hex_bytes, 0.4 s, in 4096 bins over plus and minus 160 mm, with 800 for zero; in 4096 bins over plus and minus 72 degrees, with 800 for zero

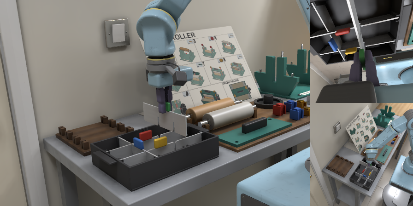R 6 239 818, 0 100 0, 81 -1 58, 7. Camera 1231, -2 27 96, 100 6 0

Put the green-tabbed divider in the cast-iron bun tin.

7FD7FD83F8077FF7FFFFF
